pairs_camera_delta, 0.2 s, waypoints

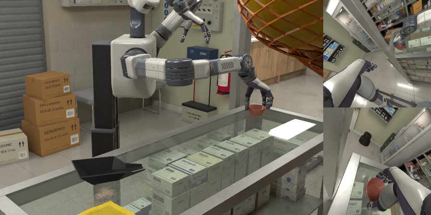R 403 -6 1668, -2 96 29, 92 -10 38, 76, tips 15 2 125, 21 93 126, 4 93 125, -13 91 122, -27 90 109. L 155 -313 1817, -2 96 29, -99 -5 10, 96, tips 15 12 123, 21 -106 124, 4 -106 125, -13 -107 122, -28 -104 102. Camera 506, 2 -96 -29

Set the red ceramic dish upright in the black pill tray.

R: position x=+1 y=+0 z=+0 rotation rx=-0.1 ry=+0.1 rz=+0.0 grip=-21 thumb thumb_x=+2 thumb_y=+34 thumb_z=-4 index index_x=-1 index_y=-14 index_z=+0 middle middle_x=+0 middle_y=-8 middle_z=+0 ring ring_x=+0 ring_y=-1 ring_z=+0 little little_x=-1 little_y=+1 little_z=-1 | L: position x=+0 y=+0 z=+0
